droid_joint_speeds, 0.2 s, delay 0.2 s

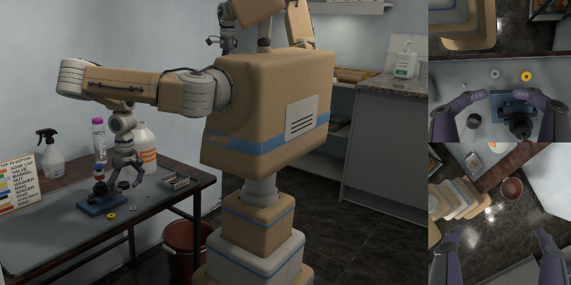R joints 160 22 -136 104 -64 55 -163, 356 -255 401, 0 0 -100, 79 -61 0, 126, tips 0 -74 146, 0 74 147. L joints 100 36 -120 113 -64 -4 75, 344 267 78, 0 1 -100, 0 100 1, 40, tips 0 29 130, 0 -28 131. Torso joints 455. Base. Camera -536 884 645, 60 -72 -35, -76 -64 2

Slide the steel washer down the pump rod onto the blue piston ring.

[-0.01, 0.01, 0.00, 0.01, 0.01, -0.02, 0.01, 0.00, 0.000, 0.000, 0.000, 0.000, 0.000, 0.000, -0.05, -0.05, -0.11, -0.06, 0.13, -0.06, -0.04, 0.68, 0.000, 0.000, 0.000, 0.000, 0.000, 0.000, 0.005, 0.000, 0.000, 0.00]
